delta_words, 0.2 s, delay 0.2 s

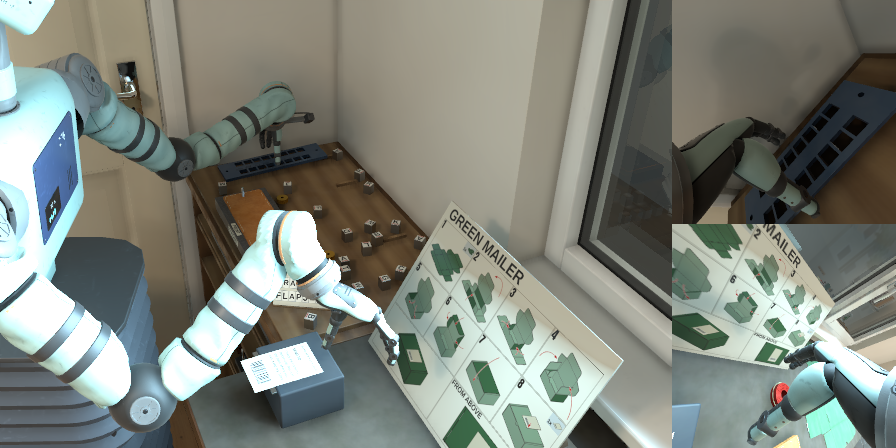R 31 757 825, 2 100 -10, 95 -5 -29, 81, tips 13 -10 103, 18 89 104, 3 90 105. L -163 883 1675, -2 100 -2, 38 -1 -93, 81, tips 13 9 104, 20 -87 105, 5 -88 105. Base. Camera 933, 0 55 84, 100 0 0

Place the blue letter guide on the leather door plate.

R left 1 near 1 tipaway 0t500500500i500500500m500500500 L down 1 away 6 ccw 2 tipleft 1t500500500i500499500m500501500 B500500500
